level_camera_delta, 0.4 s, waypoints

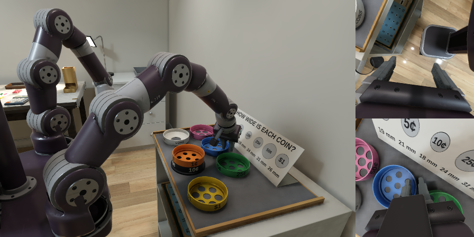R 214 440 742, 23 89 38, 86 -1 -50, 22. L -263 418 822, 23 94 -25, -82 5 -57, 94. Camera 486, 1 40 92, 100 -1 0

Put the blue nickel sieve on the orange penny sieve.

R500504500500500500500 L500500499500500500500
